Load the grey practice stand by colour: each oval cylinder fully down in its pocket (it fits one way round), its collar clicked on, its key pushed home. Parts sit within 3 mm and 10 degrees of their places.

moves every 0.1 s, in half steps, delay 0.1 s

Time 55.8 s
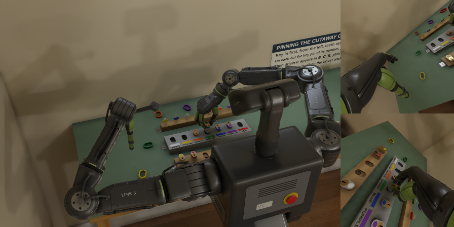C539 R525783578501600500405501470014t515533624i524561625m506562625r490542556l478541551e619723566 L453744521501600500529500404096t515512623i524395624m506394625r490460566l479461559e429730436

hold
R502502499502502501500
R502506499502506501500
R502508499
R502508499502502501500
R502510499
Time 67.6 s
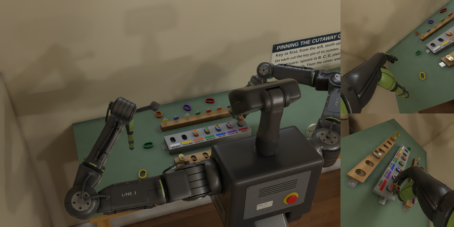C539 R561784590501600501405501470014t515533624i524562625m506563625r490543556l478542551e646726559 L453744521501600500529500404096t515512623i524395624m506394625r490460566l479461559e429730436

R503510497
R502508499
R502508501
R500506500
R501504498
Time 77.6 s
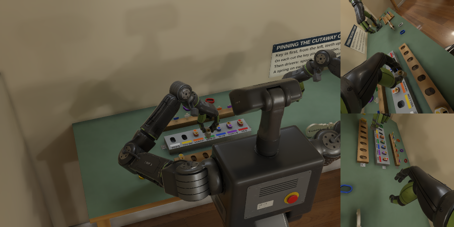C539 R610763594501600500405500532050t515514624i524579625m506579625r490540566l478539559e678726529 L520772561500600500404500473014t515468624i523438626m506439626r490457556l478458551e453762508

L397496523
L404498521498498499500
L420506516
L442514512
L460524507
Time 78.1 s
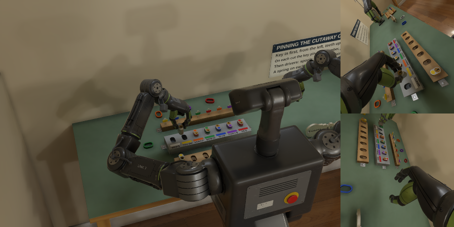C539 R610763594501600500405500532050t515514624i524579625m506579625r490540566l478539559e678726529 L495772567501600499404501472014t515468624i523438626m506439626r490457556l478458551e447760502

L474532503
L485536500501500502500
L494536498
L499522498
hold
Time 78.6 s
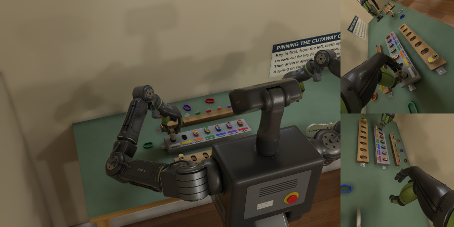C539 R610763594501600500405500532050t515514624i524579625m506579625r490540566l478539559e678726529 L491782568500600499404500472014t515468624i523438626m506439626r490457556l478458551e447764499

hold
hold
L498502499500504500500
L498508501
L499510502499504498500
L500510500
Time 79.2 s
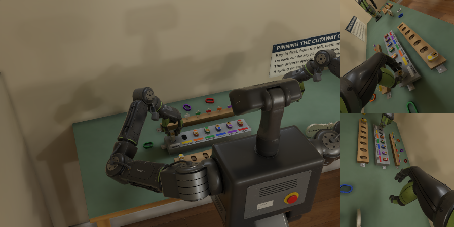C539 R610763594501600500405500532050t515514624i524579625m506579625r490540566l478539559e678726529 L490783568500600499403500474014t515468624i523438626m506439626r490457556l478458551e447764500

L499504498500500500500
hold
hold
L499500498t501488496i499506498m500507497
Lt500496499i500502499m500502499
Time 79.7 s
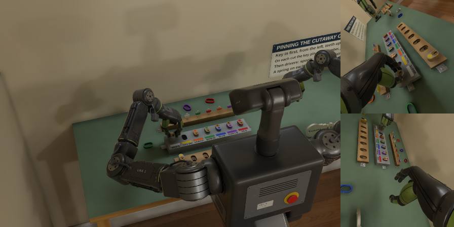C539 R610763594501600500405500532050t515514624i524579625m506579625r490540566l478539559e678726529 L491785569501600499403500475014t515468624i523438626m506439626r490457556l478458551e447765500

Lt500501500i500499500m500499500
Lt500503500i500497500m500497500
Lt500504500i500495500m500495500
L499498498
Lr500501502l500501502
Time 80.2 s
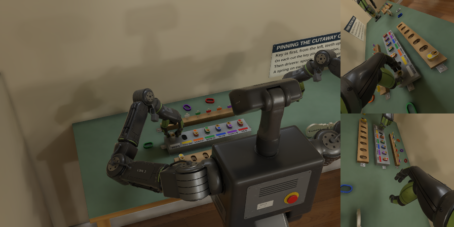C539 R610763594501600500405500532050t515514624i524579625m506579625r490540566l478539559e678726529 L490785569500600499403500475023t515472624i524434625m506434626r490457556l478458551e447765500

Lr500501504l500501503
L499494498r501503505l501503504
L499480498502498501500r500501506l501501505
L500466500502496501500r500500504
L501474498r500499503l500500503
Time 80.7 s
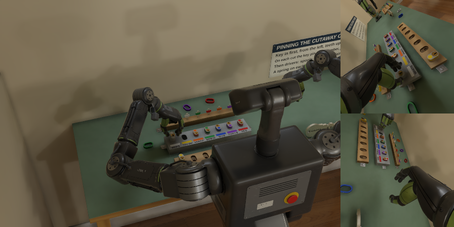C539 R610763594501600500405500532050t515514624i524579625m506579625r490540566l478539559e678726529 L490781569500600500404500473025t515473624i524433625m506433626r490459563l478461557e447763500

L501490498r500500502
L499496498r500500502l500500502
Lt500495500i500505500m500506500r500501502
L499498498l501500501
Li500506500m500506500
Lt500496500i500506500m500506500
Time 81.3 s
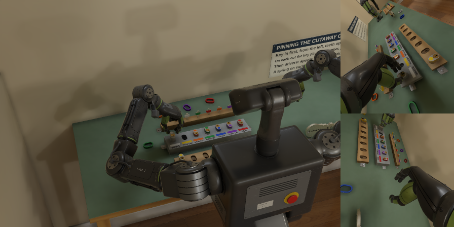C539 R610763594501600500405500532050t515514624i524579625m506579625r490540566l478539559e678726529 L491780569500600500404500473016t515469624i524437626m506438626r490460566l479461560e447763501

Lt500496500i500506500
Lt500496500m500504499
Lt500497499i500503499m500503499
Lt501486495i499508497m499508496r500499498l500500498
L499500498t500496499i499502499m500502499r500500499l500500499
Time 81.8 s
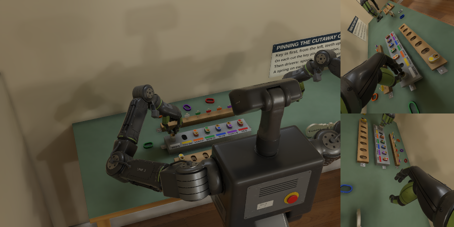C539 R610763594501600500405500532050t515514624i524579625m506579625r490540566l478539559e678726529 L491780569500600499404500473004t515463624i524444625m506444625r490460566l479461559e447763501

L499506498t501490497i499505499m500504498r500500498l500500498
L499514498501500496500t501491497i499504499m500503499r500500497l501500497
L499518498502500494500t502484493i498508497m499507497
L497520497502500494500t499506502i501496501m500496502r500500502l500500502
L497524497502500494500i501495501r500500502
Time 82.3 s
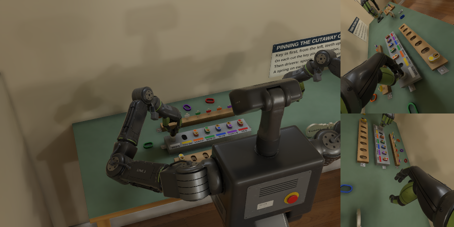C539 R610763594501600500405500532050t515514624i524579625m506579625r490540566l478539559e678726529 L491782569503600500404503473000t515455622i523448624m506449623r490460562l479461556e447765499

L494530498501500496500i501495502m501495502r500500502
R496498499 L496534499501500496500t499508503i501496501m501495502r500500502
L496534499499500496500t499509503m501495502l500500501
L497534497499500496500t499510503i501496501m500495502
L497538495499500496500t499510503i500501500m500496502
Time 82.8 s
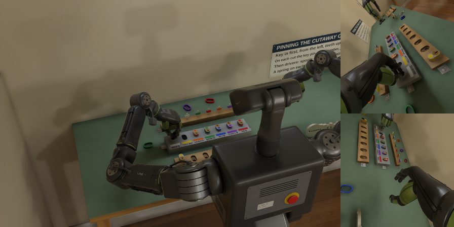C539 R610763594501600500405500532050t515514624i524579625m506579625r490540566l478539559e678726529 L491786569508600503404509473000t516457623i524442626m506445624r490460566l479461559e447768497

L499538496t499512504
Lt499514504
Lt499515505
Lt500516505
L499536498t500524504i500494500m500491502
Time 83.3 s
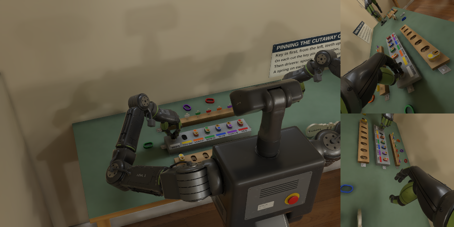C539 R610763594500600501405500532050t515514624i524579625m506579625r490540566l478539559e678726529 L490786569510599504404510473000t515457623i524444626m506442626r490460566l478461560e447768496

L499520498t500534502i500487500m500483500
L499498498t501538501m500487499
L499470489495500511500t501537501m500495499
L507440475497500518500t500503500m500502500
L519446445498500514500t500486500
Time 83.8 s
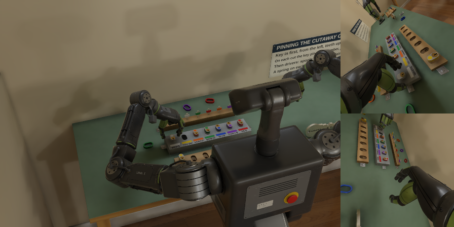C539 R610763595501600500405501532050t515514624i524579625m506579625r490540566l478539559e678726529 L491780566502600500404502473049t515494625i524431626m506429626r490460566l478461560e446764498

L527464416t500483500
L528480402t500489500
L526490406t500495500
L521504423
L517518444
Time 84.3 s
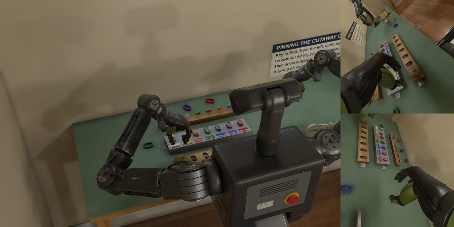C539 R610763594501600500405500532050t515514624i524579625m506579625r490540566l478539559e678726529 L498776544499600500404499473030t515476625i524431626m506431626r490460566l478461560e439765486

L510532467
L503536484
L500524494
L499508498
hold
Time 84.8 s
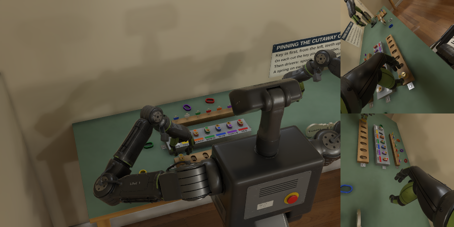C539 R610763594501600500405500532050t515514624i524579625m506579625r490540566l478539559e678726529 L499783539500600500404500473030t515476625i524431626m506431626r490460566l478461560e438768480

hold
L501512498
L498524499
L498530499
L498526499
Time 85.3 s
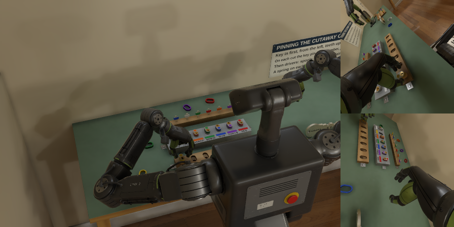C539 R610763594501600500405500532050t515514624i524579625m506579625r490540566l478539559e678726529 L499787540500600499404500473030t515476625i524431626m506431626r490460566l478461560e439770479

L498516499
hold
hold
Lt500493500i500507500m500506500
Li500511500
Lt499493499i499506499m500506499
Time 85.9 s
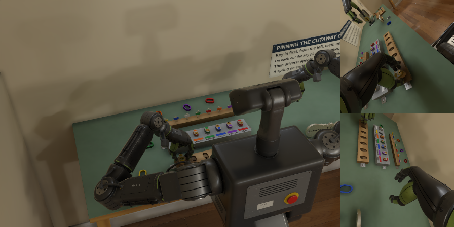C539 R610763594501600500405500532050t515514624i524579625m506579625r490540566l478539559e678726529 L499789540500600499404500473024t516473625i524434626m506434626r490460566l478461560e439770478

Lt499494499i499505499m500506499
Lt500495498i499503499m500503499r500500499
Lt501490497i499506499m500504498r500500497l500500498
Lt502485495i499508498m500506497l501500497
Lt502485495i499508497r500500497
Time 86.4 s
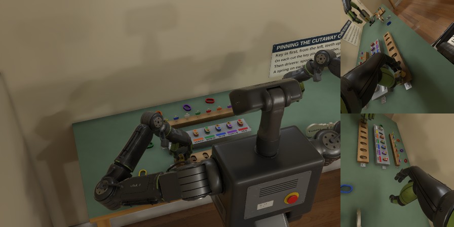C539 R610763594501600500405500532050t515514624i524579625m506579625r490540566l478539559e678726529 L499789540500600499404500473015t515468624i524438626m506438625r490460565l478461559e439770478

Lt502485495i499509497m499507497r500500497l501499497
Lm499508497r500500497
Lt502485495r500500497l500500498
Lt502484495i498509497r500500497l500500498
Ll500500498
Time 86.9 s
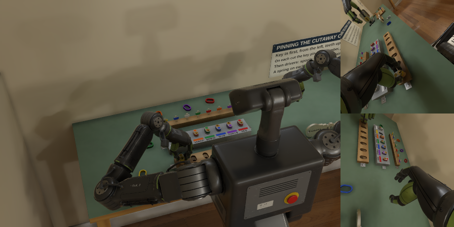C539 R610763594501600500405500532050t515514624i524579625m506579625r490540566l478539559e678726529 L499789540500600499404500473014t515468624i524439625m506438625r491460560l479460555e439770478

L499494498r500499497l500499498
L499468498l500499498
L500440500500498500500
L501432511500486500500r499499499l500499499
L503442518500470500500
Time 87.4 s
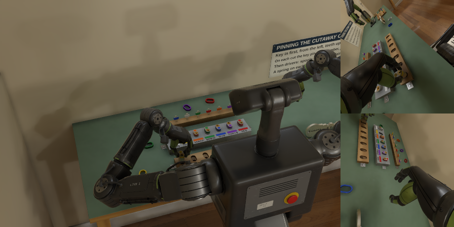C539 R610763594501600500405500532050t515514624i524579625m506579625r490540566l478539559e678726529 L499781540500600499404500471014t515468624i524439625m506438625r491459557l478459552e438767482

L502462520500448500500
L501478517502432501500r500498499
L501488517502424501500
L502490520502422501500
L504492522500422500500
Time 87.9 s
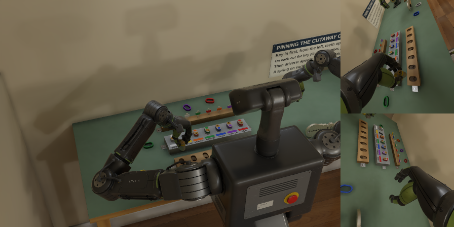C539 R610763594501600500405500532050t515514624i524579625m506579625r490540566l478539559e678726529 L500775546499600499434499424014t515468624i524439625m506438625r490457556l478458551e438764483

L503494524501420498500
L503494526502420501500
L505494525502422501500
L505494525502422501500e526470566
L503496524500422500500e516438565
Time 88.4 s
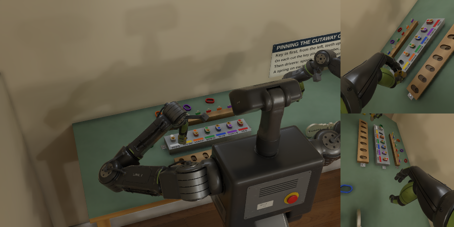C539 R610763594501600500405501532050t515514624i524579625m506579625r490540566l478539559e678726529 L501774553500600499503499400014t515468624i524439625m506438625r490457556l478458551e444762497

L501496525500422500500e522424567
L501496525500420500500e530418567
L503496526502422501500e533400562
L500496527502420501500e539380558
L498496527502420501500e544384547
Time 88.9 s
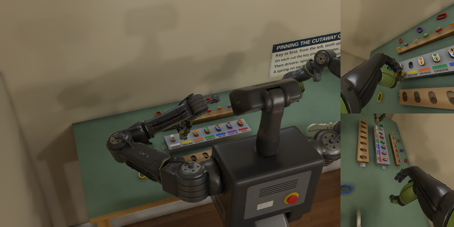C539 R610763594501600500405500532050t515514624i524579625m506579625r490540566l478539559e678726529 L502774561500600499569499428014t515468624i524439625m506438625r490457556l478458551e451737514

L499496525500422500500e554404541
L500496521500422500500e560424537
L499500518502422501500e563440534
L499502516502422501500e563448527
L498504514502426501500e562452523
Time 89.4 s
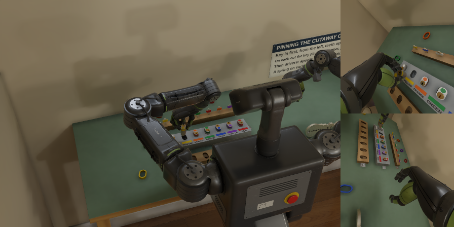C539 R610763594501600500405501532050t515514624i524579625m506579625r490540566l478539559e678726529 L502774567500600499600500493014t515468624i524439625m506438625r490457556l478458551e467717523

L500512515502448501500e551468518
L499520516500472500500e538486513
L498532512500488500500e528496511
L498534506e520498508
L500520500e511496503
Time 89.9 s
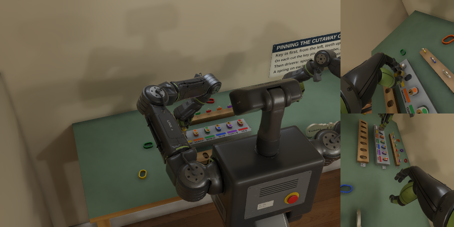C539 R610763594501600500405500532050t515514624i524579625m506579625r490540566l478539559e678726529 L502780571500600499596501528014t515468624i524439625m506438625r490457556l478458551e477712527

Lt501484495
hold
hold
L500500500501500498500
L503504505503498497500
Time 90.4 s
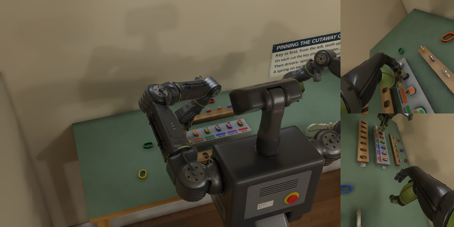C539 R610763594501600500405500532050t515514624i524579625m506579625r490540566l478539559e678726529 L502782572500600499596500528014t515468624i524439625m506438625r490457556l478458551e477712527

hold
hold
hold
L502502499501500502500
L502506499501498502500
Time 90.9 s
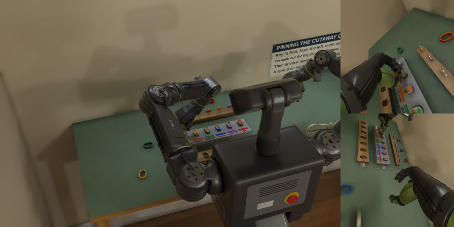C539 R610763594501600500405500532050t515514624i524579625m506579625r490540566l478539559e678726529 L503783573500600501596499529014t515468624i524439625m506438625r490457556l478458551e478713527

L502508499
L501508498
L499508496
L499506496
hold
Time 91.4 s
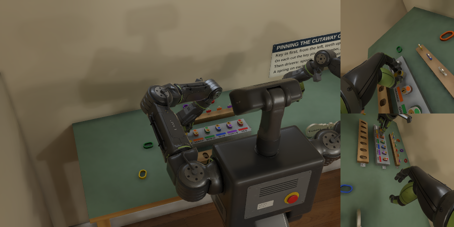C539 R610763594501600500405500532050t515514624i524579625m506579625r490540566l478539559e678726529 L503785573500600501596500529014t515467624i524439625m506438625r490457556l478458551e479714528

L499504498
hold
hold
L501502496t501489497i499507498m500506498
L501500496t500496499i500502499m500502499
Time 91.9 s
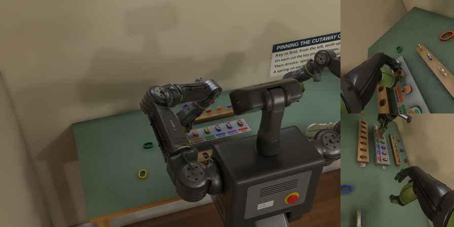C539 R610763594501600500405500532050t515514624i524579625m506579625r490540566l478539559e678726529 L503785573500600501596500530014t515467624i524439625m506438625r490457556l478458551e478714528

Lt500501500i500499500m500499500
L501498498t500503500i500497500m500497500
L499482496501502498500t500504500i500496500m500496500
L499466496502502494500
L497472497
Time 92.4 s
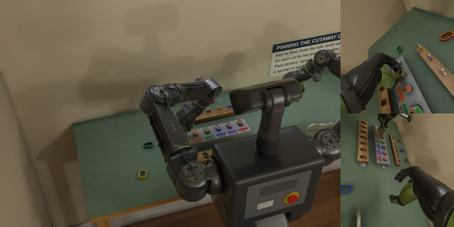C539 R610763594501600500405500532050t515514624i524579625m506579625r490540566l478539559e678726529 L504782573502600502596498528023t515472624i524434625m506434625r490457556l478458551e477712527

Lr500501502l500501501
Lt500501500r500503503l500502504
Lt500495500i499506500m500505500r500503510l501502508
Lt500496500
Lt500496500i500506500m500505500r500500506
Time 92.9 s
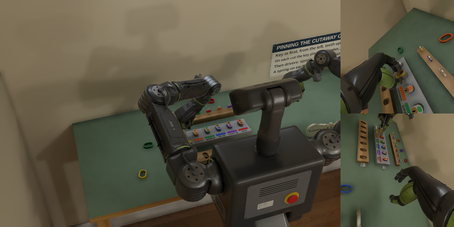C539 R610763594501600500405500532050t515514624i524579625m506579625r490540566l478539559e678726529 L504781573502600502596497529017t515469624i524438626m506437625r490461564l479461558e477712527

Lt500497500i500506500m500505500l500500501
Lt500497500m500505500
Lt500497500m500505500
Lt500496501
Lt501492498i499505498m500504498r500500499
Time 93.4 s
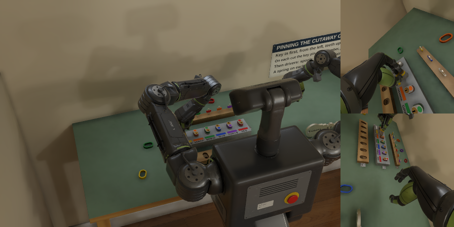C539 R610763594501600500405500532050t515514624i524579625m506579625r490540566l478539559e678726529 L504781573502600502596497529006t515465624i524444626m506444626r490460566l479461559e477712527

Lt500498500i500500499m500500499r500499500
L499506498499500502500i500499500m500499500
L501514498499500504500
L501518498498500506500
L501520498498500506500r500501500
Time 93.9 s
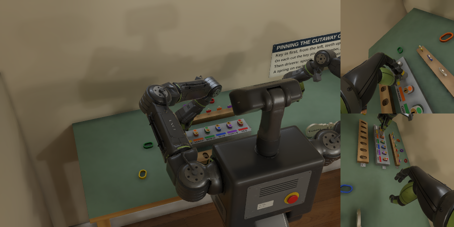C539 R610763594501600500405500532050t515514624i524579625m506579625r490540566l478539559e678726529 L503783573499600501596500529003t515462624i523444625m506444624r490459566l479461559e478713527

L501526496497500503500
L505532497497502503500m500500501
L506536500499502504500m500502501
L508542500498502501500m500502502
L509550498498502499500i501501500
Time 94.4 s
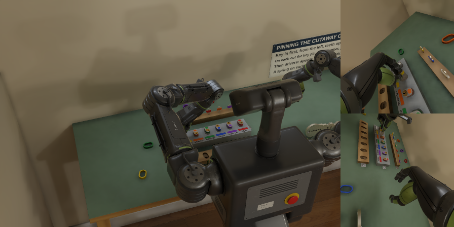C539 R610763593500600501405500532050t515514624i524579625m506579625r490540566l478539559e678726529 L502784572492600500595508529004t515463624i523444625m506443623r490460566l479461559e481715529

L497502503500500500500t500501500i501499501m500500504
L496502505500500500500i501498501m501499504
Lt500501500
L501506498501500498500m500499500
hold
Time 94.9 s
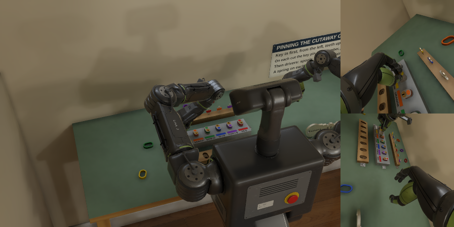C539 R610763594501600500405500532050t515514624i524579625m506579625r490540566l478539559e678726529 L502784573490600499595510529006t515464624i524442626m506442626r490460566l479461559e482715529

Lt500502500i500499500m500498500
L501498498t500514500i499487500m501485500
L499488496t500515500i499486500m501481500
L493474494501502498500m501480500
L492464493499502498500m500495500e497472491
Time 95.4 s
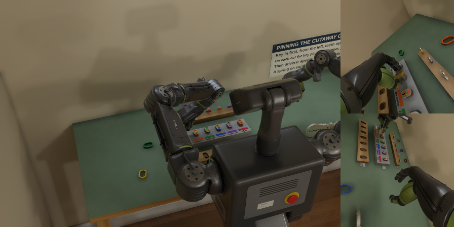C539 R610763594501600500405500532050t515514624i524579625m506579625r490540566l478539559e678726529 L502782573491600499595509529035t515477624i523429626m507424626r490460566l479461559e481713528

L493472494m499503500e500474492
hold
hold
hold
hold
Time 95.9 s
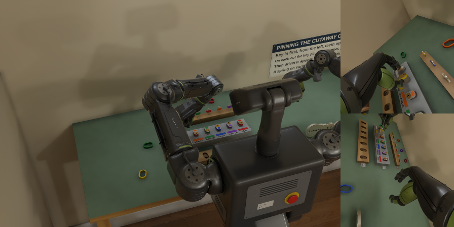C539 R610763594501600500405500532050t515514624i524579625m506579625r490540566l478539559e678726529 L501779572492600498596508528036t515479624i523428626m506427626r490460566l479461559e480710527

hold
hold
L493500496503498484500t500497500i500504500m500503500
L490504493505496470500t500496499i500503499m500502499
L486508492507496462500t501487497i500507498m500507498r500499498l500500498
L486510492510496459500t500495499i500503499m500503499r500499500l501500500
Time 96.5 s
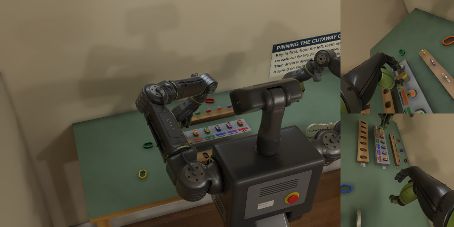C539 R610763594501600500405500532050t515514624i524579625m506579625r490540566l478539559e678726529 L500780572510599502595490530027t515474623i523432625m506431625r490460566l478461559e471711524

L488510492510496459500t501488498i500507499m500506499r500499498l500500499
L492510493508496461500t499506502i500497501m500498501r500500501l500500501
L495512494507498471500t499506502m500498501
L499516496503498482500
L504520499e496508499
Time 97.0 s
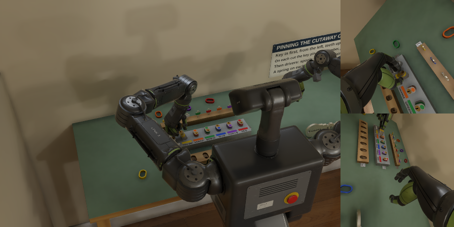C539 R610763594501600500405500532050t515514624i524579625m506579625r490540566l478539559e678726529 L499783571539592509586461531027t515474624i523432625m506432625r490460566l478461559e457716516

L508522500501500496500t500494500i500505500m500505500
L506514500i500510500m500510500
Lt500494500i500505500m500499501
Lt500495500i500499500
Lt501495498i500503499m500502499
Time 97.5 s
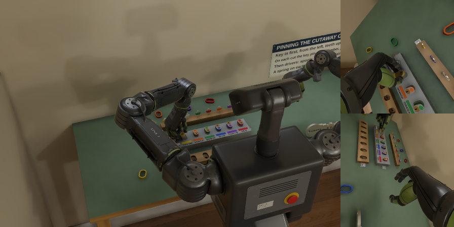C539 R610763594501600500405500532050t515514624i524579625m506579625r490540566l478539559e678726529 L500785572540591510586460531017t515468625i524435626m506436625r490460566l478461559e457717517

Lt502486495i499510497m500508497r500500498l501500498
Lt503477491i498516495m500514495r500500497
Lt503475490i498516495m500514495l501500497
Lr500500497
Lm499512495r500500497l500500498
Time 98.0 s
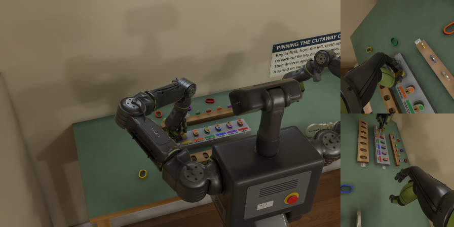C539 R610763594501600500405500532050t515514624i524579625m506579625r490540566l478539559e678726529 L500786571539591509586460532013t515467624i525439625m507439625r490460563l479461556e458717517

Li497514495l500500498
Lr500500497l500500498
hold
L503502497r499499497l500499498
L499496498
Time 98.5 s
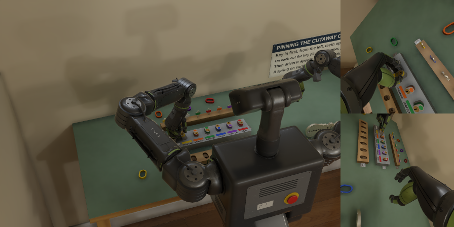C539 R610763594501600500405500532050t515514624i524579625m506579625r490540566l478539559e678726529 L500786571539591509586460531013t515467624i524439625m506439625r490460559l479460553e457717517

L497488497500500500500
L497482497499500504500r500499498l500499498
L499478498499500510500
L504480499498502520500
L510484501496504528500r500498499
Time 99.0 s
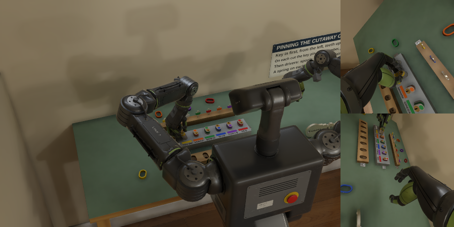C539 R610763594501600500405500532050t515514624i524579625m506579625r490540566l478539559e678726529 L500783571532594507589467531013t515467624i524439625m506438625r490458556l478459551e461714518

L514490502495504532500
L515496505495504532500
L513496504493504529500
L512496502494504527500
L507496498497502516500
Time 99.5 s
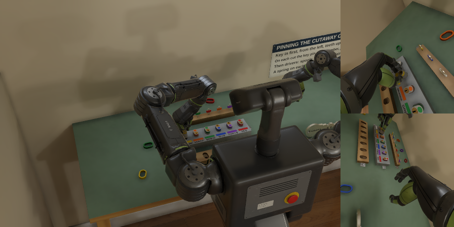C539 R610763594501600500405500532050t515514624i524579625m506579625r490540566l478539559e678726529 L503782572504600501596496529013t515467624i524439625m506438625r490457556l478459551e476713526

hold
hold
hold
hold
L501498498
L499500498
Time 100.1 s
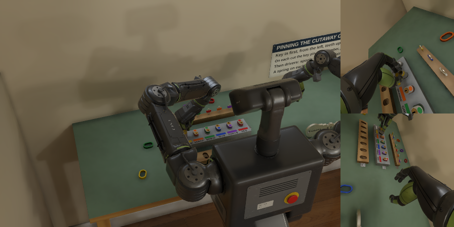C539 R610763594501600500405500532050t515514624i524579625m506579625r490540566l478539559e678726529 L503782572502600501596498529013t515467624i524439625m506439625r490457556l478459551e477713527

L499500498
hold
hold
L499498496501498502500t503477491m500511495l500499500
L499500496503494505500t503478491i497513495e513496504
L499504496503494505500t503479492i497512495m500510496
